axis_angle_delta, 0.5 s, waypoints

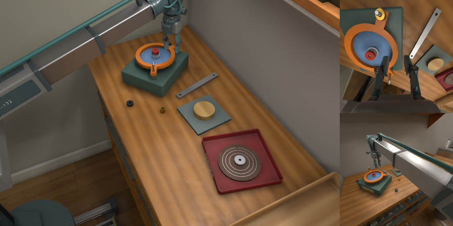R 865 143 178, 0 0 -100, 59 -81 0, 38. Base. Camera 419 -774 916, 28 60 -75, 90 -44 -1

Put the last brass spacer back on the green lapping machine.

position: -11.7 -15.5 -10.3; rotation: -0.60 0.80 -0.04 0.2
base: 0.0 0.0 0.0
